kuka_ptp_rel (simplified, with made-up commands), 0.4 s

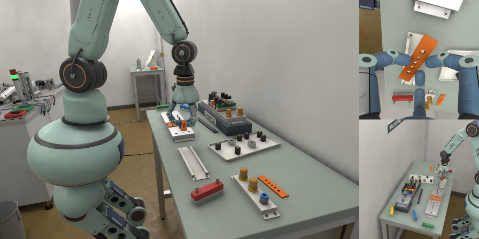R joints 23 11 132 6 30 -9, 300 -134 101, -2 0 -100, 95 -31 -2, 24, tips 0 -23 133, 15 11 131, -15 11 131. Torso joints 267. Base. Camera 116 -816 390, 21 91 -35, 97 -24 -4

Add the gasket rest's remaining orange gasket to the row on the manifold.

PTP_REL {A1 -19.22, A2 -2.78, A3 2.65, A4 -7.43, A5 -0.05, A6 -13.94}
GRIP(9.6)
